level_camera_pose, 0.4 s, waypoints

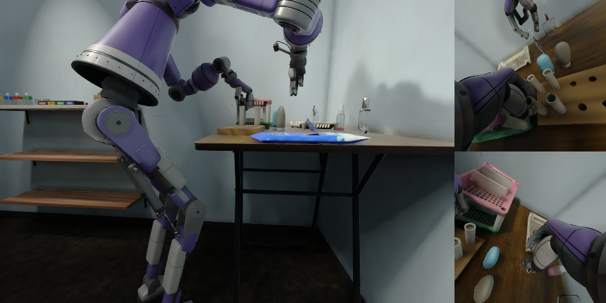R 286 -111 914, 0 100 0, 36 0 93, 24, tips 15 27 124, 24 66 125, 7 66 125, -10 40 66. L 80 -49 996, 0 100 0, -99 0 -12, 14, tips 14 -31 124, 25 -58 125, 6 -61 125, -10 -40 59. Base. Camera 806, 0 16 99, 100 0 0
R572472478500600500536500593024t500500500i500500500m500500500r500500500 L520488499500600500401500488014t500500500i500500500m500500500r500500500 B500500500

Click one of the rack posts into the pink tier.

L520475499500600500401500488000t503483495i497509497m500505498r500499497
